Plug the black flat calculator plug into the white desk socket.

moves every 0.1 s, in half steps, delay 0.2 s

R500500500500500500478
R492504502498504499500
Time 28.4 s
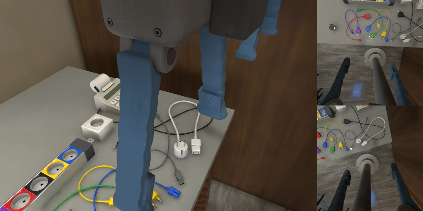C537 R544545356500600500558500581124e606495410 L502543288500600500558500582124e470499214

R478512505498512496460
R457526508494522491466
R438538512490532489470
R427546515487540487500
R423550517486544489473
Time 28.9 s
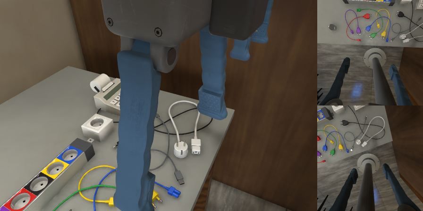C537 R539547357503600498565500576076e603496410 L502543288500600500558500582124e470499214

R422550514486544489500
R424552516485544490500
R425552514485544490500
R427554515484544492500
R428552513483544494500
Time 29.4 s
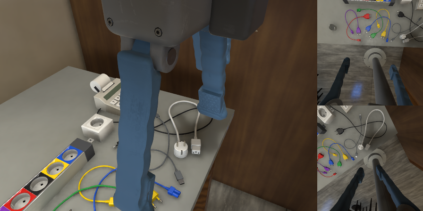C537 R522559360510598483587500550038e591506405 L502543288500600500558500582124e470499214

R429554512482544495500
R430554513482546495500e475566484
R431556511482546498500
R433556512482546498500
R436556511481544500500
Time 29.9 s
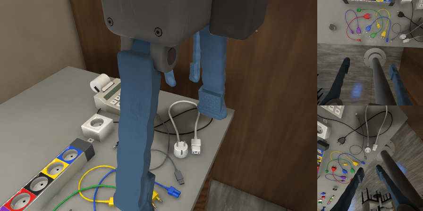C537 R508569362508595469597499523038e584515402 L502543288500600500558500582124e470499214

R436556511480544502500
R439556511482544503500
R439556511482544505500
R441558510482546505500
R441558510481546507500
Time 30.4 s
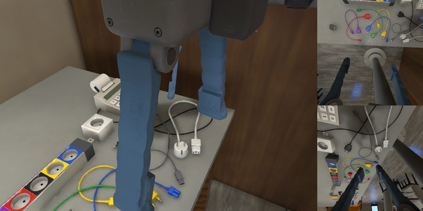C537 R495581365497589455600499491038e580528398 L502543288500600500558500582124e470499214

R443558511481546507500
R445558512482544510500
R448560512482544510500
R449560510484546511500
R451560509483546513500
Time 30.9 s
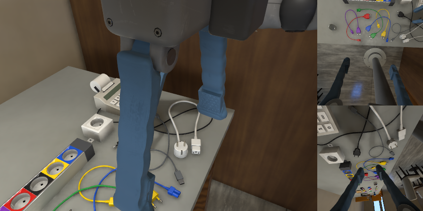C537 R482595367475581447590499457038e581543394 L502543288500600500558500582124e470499214

R454556509487544513500
R461552509487538513500
R467540507491532511500
R477530507492524509500e518546483
R485518505
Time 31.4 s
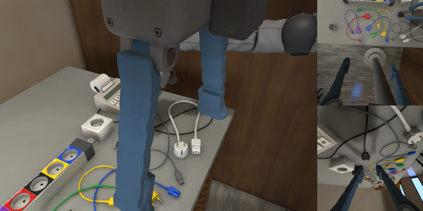C537 R473606369456574449575499434038e584554391 L502543288500600500558500582124e470499214

R493510503500508504500
R497504501
hold
hold
R500502500
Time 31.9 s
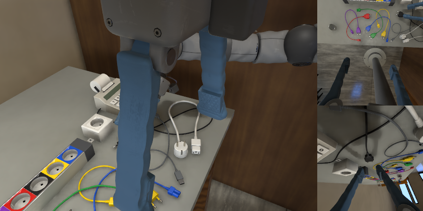C537 R471609369449571451569500428038e587561389 L502543288500600500558500582124e470499214

R500512500
R503526499
R501540498
R503548499
R500546500
R500538500
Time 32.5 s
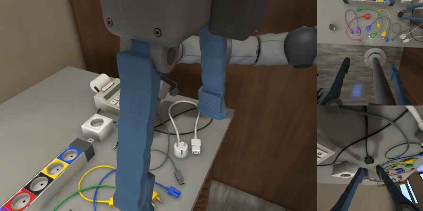C537 R471612369449571451569500428038e587562388 L502543288500600500558500582124e470499214

R500528500
R500518500
hold
hold
hold
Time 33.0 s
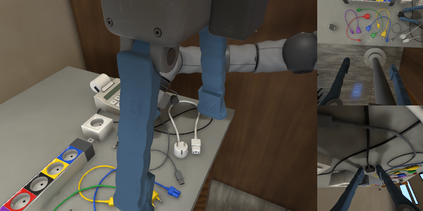C537 R471620369449571451569500428038e586564386 L502543288500600500558500582124e470499214

R500500500500500500482
hold
hold
hold
hold
hold
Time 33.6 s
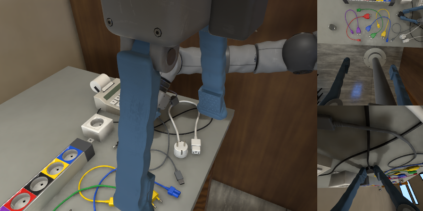C537 R471620369449571451569500428023e586564386 L502543288500600500558500582124e470499214

R500500500500500500496
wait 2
R500486500502498501490
R500472500505496503500
R500458500515490510500
R501456498524486515500
R501458498533482519500
R501462498535480520500
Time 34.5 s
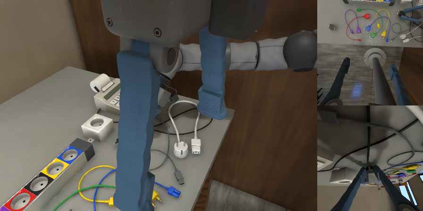C537 R471617369448571452570504429022e587563387 L502543288500600500558500582124e470499214

R498466499535478520500
R494470501536478518500
R492474502537478516500
R490480505537478516500
R487484506538476515500
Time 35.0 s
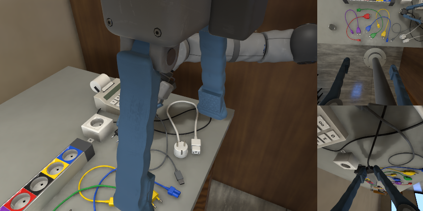C537 R471609369444574463577530444022e591560392 L502543288500600500558500582124e470499214

R486490508538478515500
R484492506539478513500e492490502
R483494508539478513500
R480492509540478511500
R476492511540478511500
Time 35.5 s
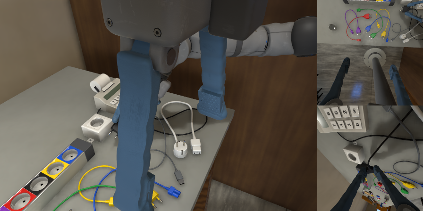C537 R468606370441577475580551469022e590557394 L502543288500600500558500582124e470499214

R476490511540478509500
R475488513541476507500
R477490514541478507500
R475490513542478505500
R475492513542478505500
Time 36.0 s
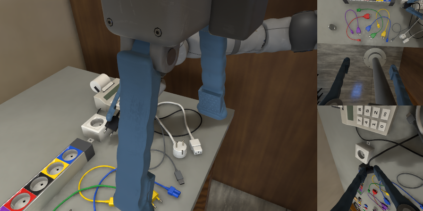C537 R464604372438577487578562499022e587553394 L502543288500600500558500582124e470499214

R474490512540478504500
R475492513541478502500
R477490514539478501500
R477492514540476500500
R476492516542478498500
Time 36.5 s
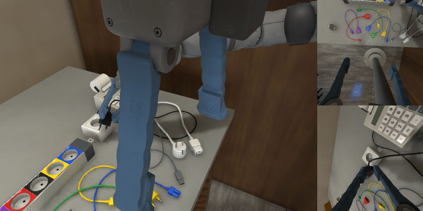C537 R458602375436577500573561530022e582548393 L502543288500600500558500582124e470499214

R477494514542478498500
R478494512542478498500
R481496512541478495500
R482498510541478495500
R483498508542478494500
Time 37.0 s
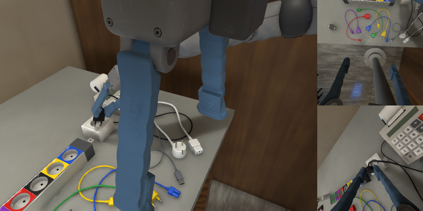C537 R453600378436575513565545561022e575541390 L502543288500600500558500582124e470499214

R486500510542480494500
R487500509541480491500e472464485
R491502506540480490500e470462483
R492502505537482490500e470458483
R497504505531484492500e475460484
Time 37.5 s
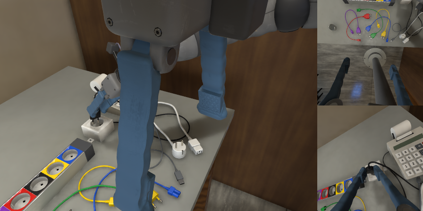C537 R450600380436573525557523579022e570537388 L502543288500600500558500582124e470499214

R498502503524488492500
R499502502516492494500
R500500500509496496500
R500500500
hold
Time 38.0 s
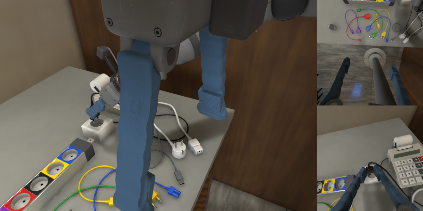C537 R449601381437570533548501588022e565529384 L502543288500600500558500582124e470499214

hold
R500506500
R500510500501498498500
R500516500
R501518498e494500494
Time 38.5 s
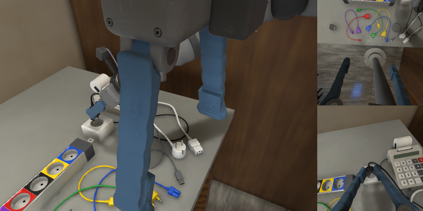C537 R449601381437570534547500588022e565529384 L502543288500600500558500582124e470499214

R501518498e493496493
R502516501e493492493
R501514503
R501512503501500498500
R500512500
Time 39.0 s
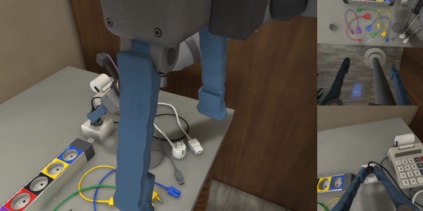C537 R449605381437570534547499588022e564529383 L502543288500600500558500582124e470499214

R499512497
R501514498
R500514500
R500514500
R500516500
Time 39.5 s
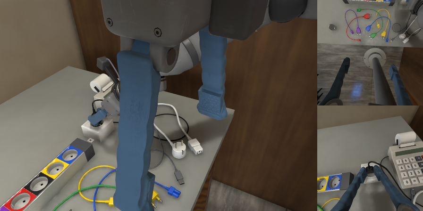C537 R449608381438570535547498588022e563530382 L502543288500600500558500582124e470499214

hold
hold
hold
hold
R500502500
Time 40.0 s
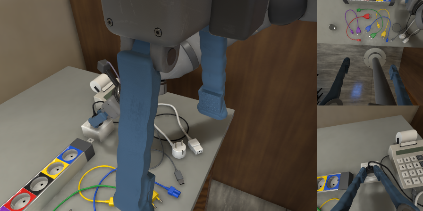C537 R449609381438570535547498588022e563531381 L502543288500600500558500582124e470499214

R500500500500500500510
hold
hold
hold
hold
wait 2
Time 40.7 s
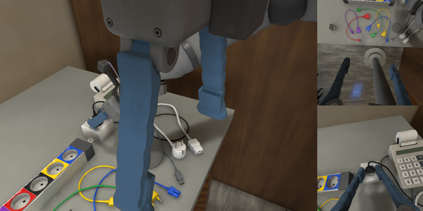C537 R449609381438570535547498588032e563531381 L502543288500600500558500582124e470499214

R495494504
R488488507
R482488510
R483492508
R488496507
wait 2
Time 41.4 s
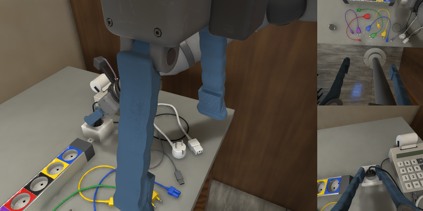C537 R447608382438570535547498588032e562531380 L502543288500600500558500582124e470499214

R500500500500500500467
hold
hold
hold
hold
hold
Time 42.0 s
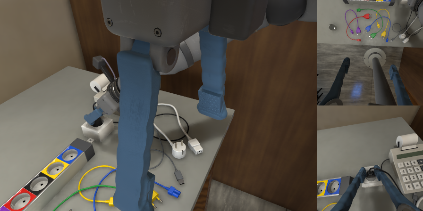C537 R446607382438570534547498588024e562531380 L502543288500600500558500582124e470499214

R500502500
R500506500
R500512500
R500518500
R500524500
R500528500
R502532501
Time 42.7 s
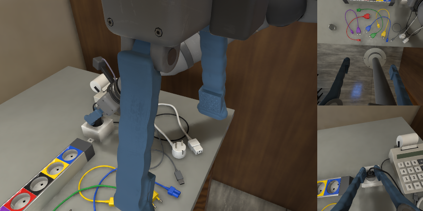C537 R446608382437570535547498588024e562531380 L502543288500600500558500582124e470499214

R502530501
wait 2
R502522501
R502516501
R502506501
R502502501
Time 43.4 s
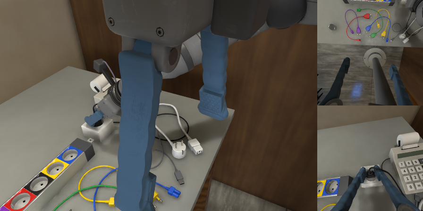C537 R446609382437569535547498588024e562532379 L502543288500600500558500582124e470499214

R502500501
hold
hold
R500500500500500500518
hold
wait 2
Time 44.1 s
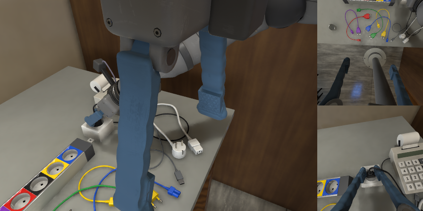C537 R446609382437570534547498588024e562532379 L502543288500600500558500582124e470499214

R500498500
R507492497
R513484494
R524472489
R532460483
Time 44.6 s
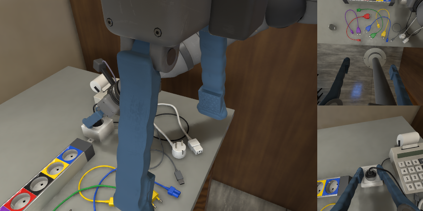C537 R446609382437570534547498588042e562532380 L502543288500600500558500582124e470499214

R544442476
R553428469
R555416469
R556412472
R548420473
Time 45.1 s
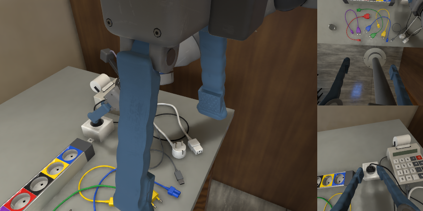C537 R454600378437570534546498589042e566523386 L502543288500600500558500582124e470499213

R537434479
R522460488
R510480495
hold
hold
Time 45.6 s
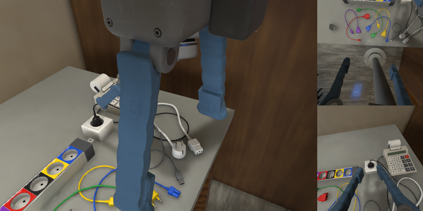C537 R463584373437570534546498589042e571510392 L502543288500600500558500582124e470499214

hold
R515500514496502495486e513502513
R532502532491504487500
R558508558485508479500
R576512574479510473500
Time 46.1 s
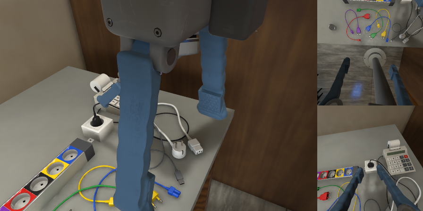C537 R464584373438570534547498588042e571510392 L502543288500600500558500582124e470499214

R588518585477512469500
R593524588475512468500
R592530587475512468500
R590538586475514465500
R589546580475514465500
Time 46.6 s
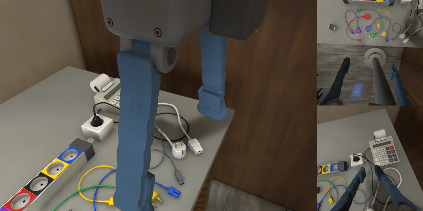C537 R479586388454584528553501585028e583507401 L502543288500600500558500582124e470499213

R583554574473514464500
R575564564473514464500
R563570554475514465500
R547572537477512469500
R532566525481510474500
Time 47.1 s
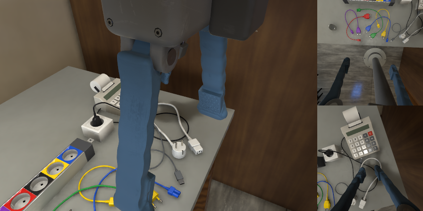C537 R497596405479597514561502579028e590510406 L502543288500600500558500582124e470499214

R519554512485508479500
R510542506491506485500
R503524502
R502512501498502496500
hold
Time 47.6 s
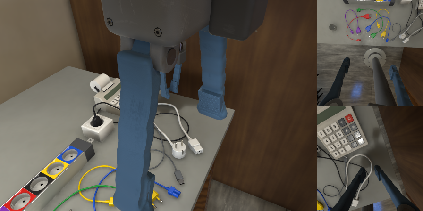C537 R504609411498600501567501574028e584518402 L502543288500600500558500582124e470499214

hold
hold
R502512501
R501526503503498499500
R502542504
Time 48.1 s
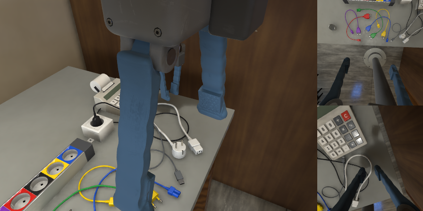C537 R504611411500600500567500574028e583519401 L502543288500600500558500582124e470499214

R500548504
R501544503500500500500
R499536502
R500524500
R501516503
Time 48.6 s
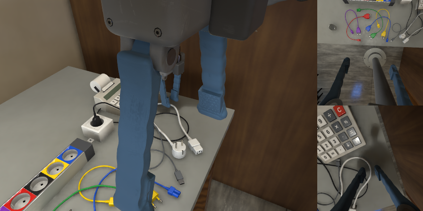C537 R504619412500600500567499574028e581523400 L502543288500600500558500582124e470499214

hold
hold
hold
R500500500500500500478
hold
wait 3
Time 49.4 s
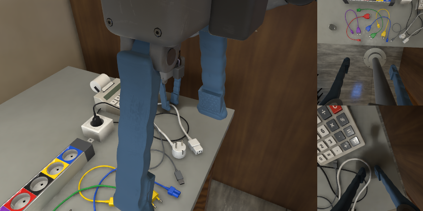C537 R504622412500600500567500574028e581526399 L502543288500600500558500582124e470499214

hold
hold
R509498501500506500500
R518496505500510500500
R535492508500518500500
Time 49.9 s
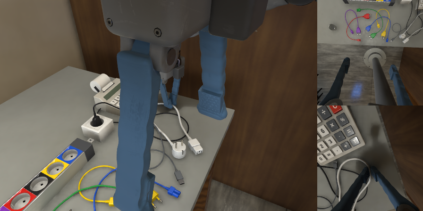C537 R504622412500600500567500574005e581526399 L502543288500600500558500582124e470499214

R546492510500524500500
R554494508500528500500
R555496507500530500500
R557500503500530500500
R557502500500530500500
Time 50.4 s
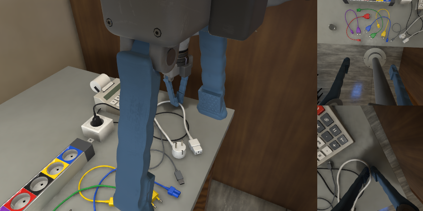C537 R511621413500600501576499565005e588523404 L502543288500600500558500582124e470499213

R550506499498526499500
R542506498498522499500
R530506498498516499500
R523506498500512500500
R513504499
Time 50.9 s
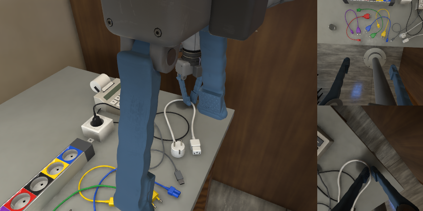C537 R522621414500600501588500548005e599522409 L502543288500600500558500582124e470499213

hold
hold
hold
R500500500500500500521
hold
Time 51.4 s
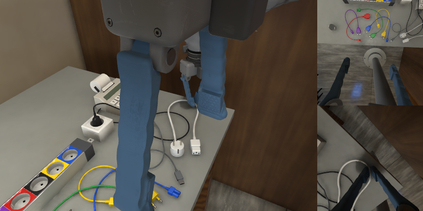C537 R525622413500600501590500543005e601522411 L502543288500600500558500582124e470499214

hold
hold
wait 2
R500496500
R500482500
R499460497e510484504
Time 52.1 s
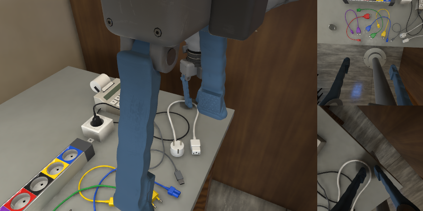C537 R525622413500600501590500543026e601522411 L502543288500600500558500582124e470499214

R497430493
R495406490
R493394481
R492392476
R489402472
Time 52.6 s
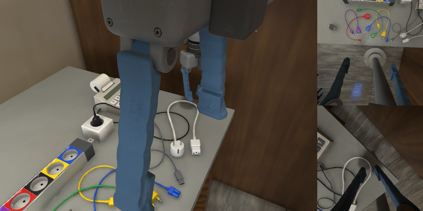C537 R525612413500600501590500544026e603517412 L502543288500600500558500582124e470499214

R489416472
R492438476
R493456481
R498476489
hold
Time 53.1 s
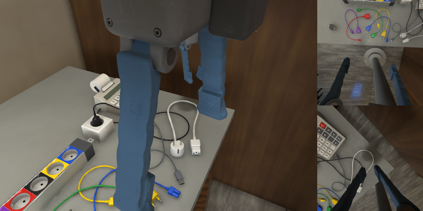C537 R523592407500600501590500543026e604506411 L502543288500600500558500582124e470499214

hold
R500500500
hold
hold
hold
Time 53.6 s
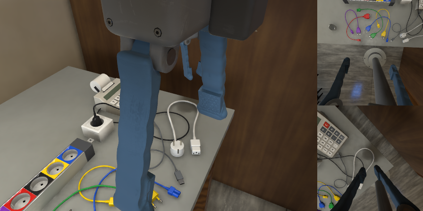C537 R523589406500600501590500543026e604505411 L502543288500600500558500582124e470499214

hold
hold
hold
hold
hold
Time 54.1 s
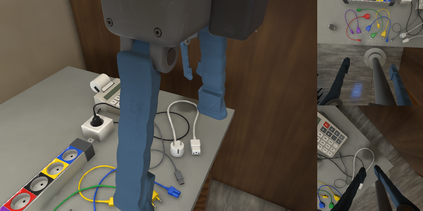C537 R523589406500600501590500543026e604505411 L502543288500600500558500582124e470499214

done
